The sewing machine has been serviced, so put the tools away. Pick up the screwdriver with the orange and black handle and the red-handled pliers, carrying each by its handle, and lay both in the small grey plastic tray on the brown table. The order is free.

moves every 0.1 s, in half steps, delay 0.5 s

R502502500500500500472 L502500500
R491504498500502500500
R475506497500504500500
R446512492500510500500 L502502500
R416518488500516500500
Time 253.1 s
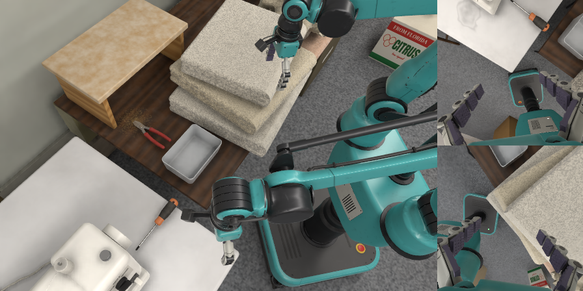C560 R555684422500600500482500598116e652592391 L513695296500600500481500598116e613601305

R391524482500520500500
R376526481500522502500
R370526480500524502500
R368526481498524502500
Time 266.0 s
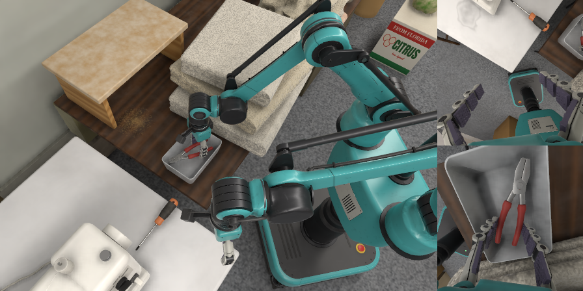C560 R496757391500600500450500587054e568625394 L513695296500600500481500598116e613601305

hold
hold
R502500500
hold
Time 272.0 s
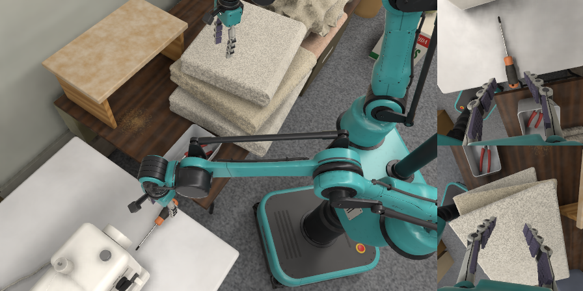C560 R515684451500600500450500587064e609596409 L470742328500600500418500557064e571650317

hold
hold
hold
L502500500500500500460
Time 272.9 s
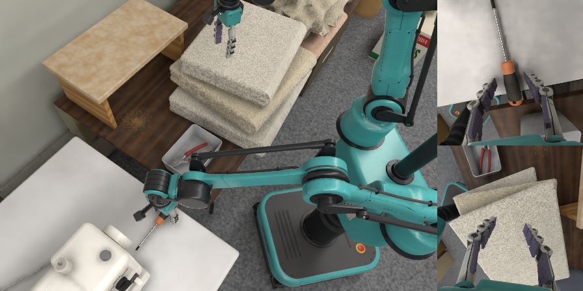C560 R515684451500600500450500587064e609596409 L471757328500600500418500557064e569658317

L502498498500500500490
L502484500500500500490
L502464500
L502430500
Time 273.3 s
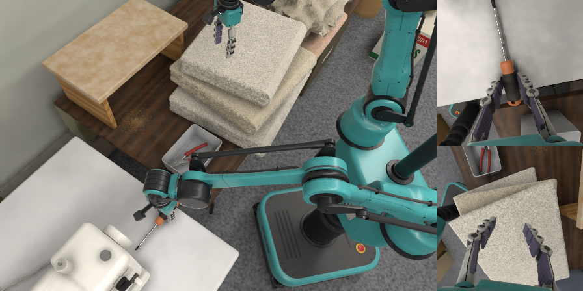C560 R515684451500600500450500587064e609596409 L471757328500600500418500557032e569658317

L505402505
L511390524502494500500
L520396553502488500500
L529426586504480499500
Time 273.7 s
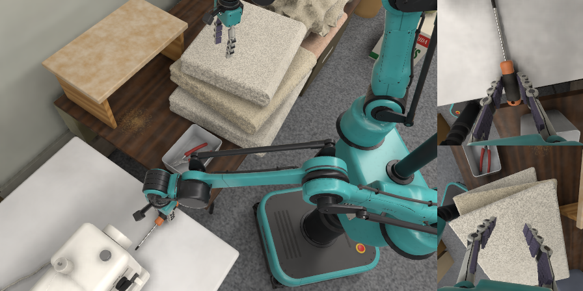C560 R515684451500600500450500587064e609597409 L470755328500600500418500557032e570657317

L538458611504472499500
R502502500 L542484624504466499500
L545496628506464499500
L546502630506464499500
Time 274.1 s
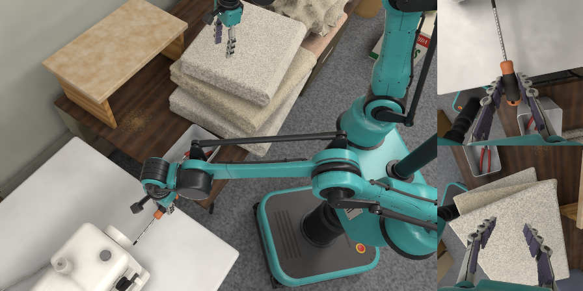C560 R515684451500600500450500587064e609596409 L472738332500600501416500555032e573646318

L546504630508464498500
L546504632506464499500
L544504630506464499500
L544506630506468499500
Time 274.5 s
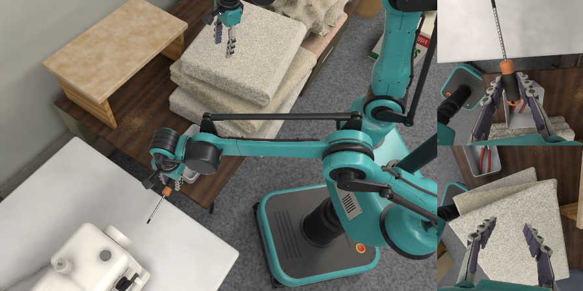C560 R515684451500600500450500587064e609597409 L479732354500600503407499536032e577640326

L542510624506474499500
L539516605504484499500
L529522578
L517520546
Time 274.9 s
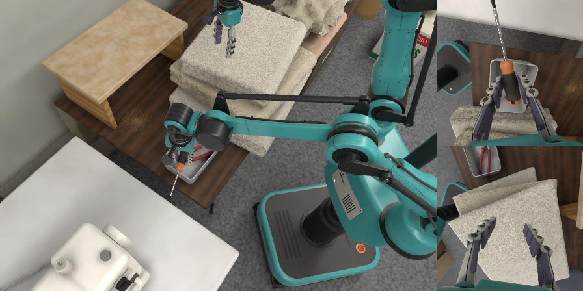C560 R515684451500600500450500587064e609597409 L485733374500600506402499518032e581639335

L508514521
hold
hold
hold
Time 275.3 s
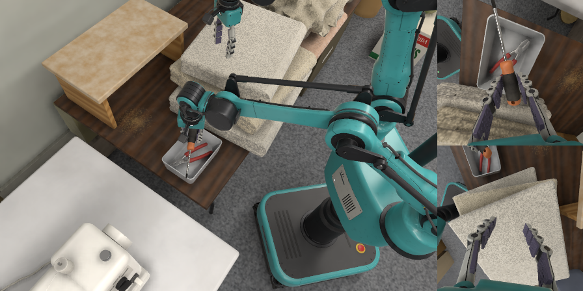C560 R515684451500600500450500587064e609597409 L492735393500600508400499506032e583641343

L502500498
hold
hold
L502516500500498500500
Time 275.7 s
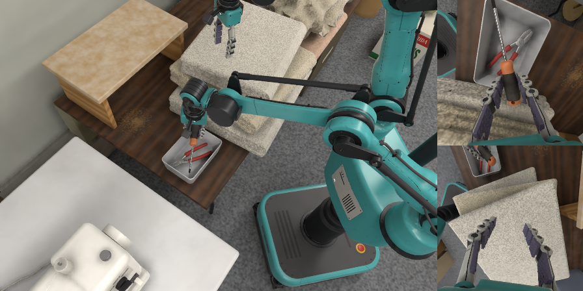C560 R515684451500600500450500587064e609597409 L492737396500600509400499506032e583643345

L502536500500496500500
L502562502
L500576502500496500500
L502574500
L502562500
L502548498
L502540498
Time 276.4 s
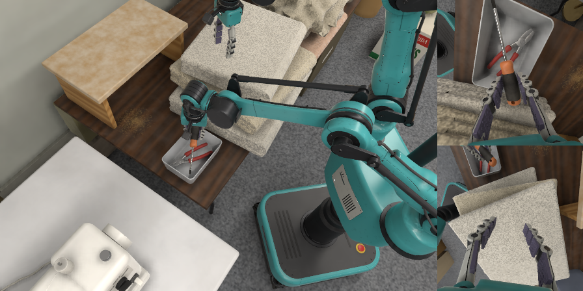C560 R515684451500600500450500587064e609597409 L492742396500600509400499504032e582645345

L502526498
hold
hold
hold
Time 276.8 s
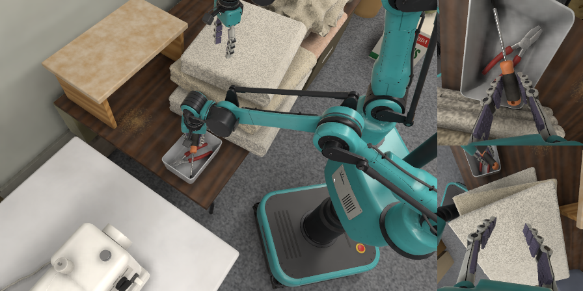C560 R515684451500600500450500587064e609597409 L492754396500600509400499503032e580652346

L502500500500500500511
hold
hold
hold
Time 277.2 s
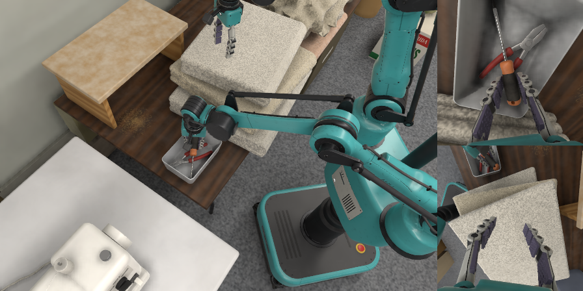C560 R515684451500600500450500587064e609596409 L492757396500600509400499503032e579654347

hold
L502498498
L502496498
L502482498
L502464500
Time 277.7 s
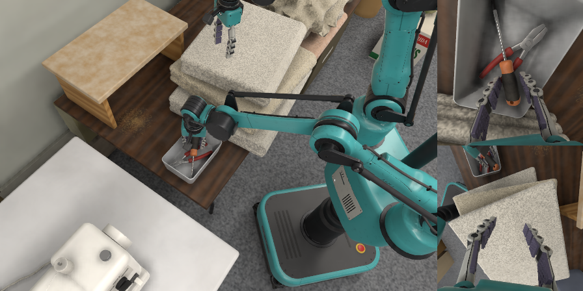C560 R515684451500600500450500587064e609597409 L492757396500600508400500503043e579654347

L502434500
L504406499
L507382497
L517374491
L537382479
L559396468
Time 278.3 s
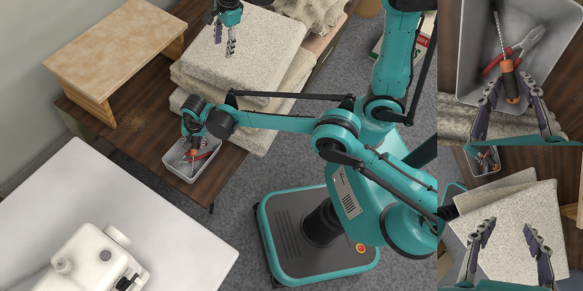C560 R515684451500600500450500587064e609597409 L492752396500600508400500503043e580651346

L568422462
L563446465
L542470476
L524486487
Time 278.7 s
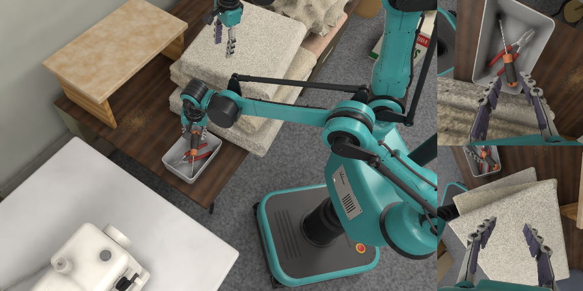C560 R515684451500600500450500587064e609597409 L493734395500600508400500503043e585638344

hold
hold
hold
hold
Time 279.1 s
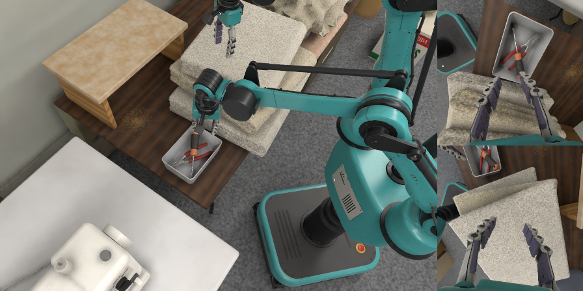C560 R515684451500600500450500587064e609597409 L504720389499600509400499503043e594623339

hold
hold
hold
hold
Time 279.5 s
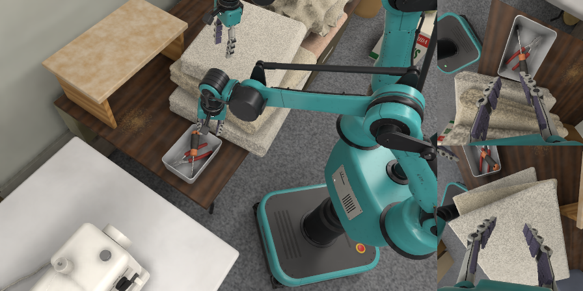C560 R515684451500600500450500587064e609597409 L505719389500600509400500503043e595622339

hold
hold
hold
hold
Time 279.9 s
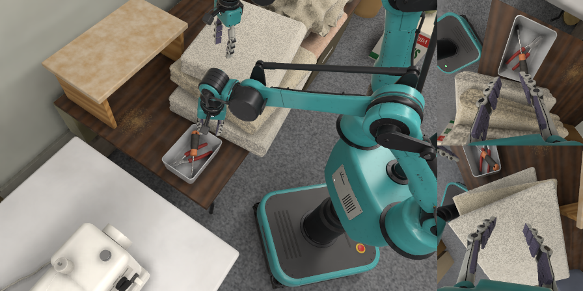C560 R515684451500600500450500587064e609597409 L505720389500600508400500503043e594622339

hold
hold
hold
hold
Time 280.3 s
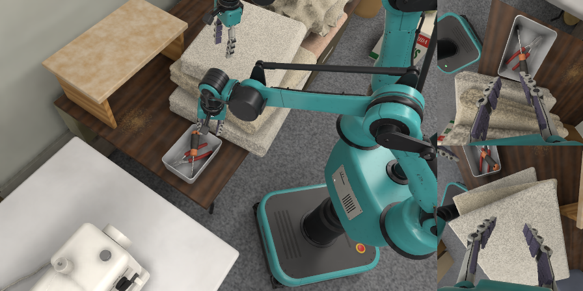C560 R515684451500600500450500587064e609597409 L505720389500600508400500503043e594622339

done
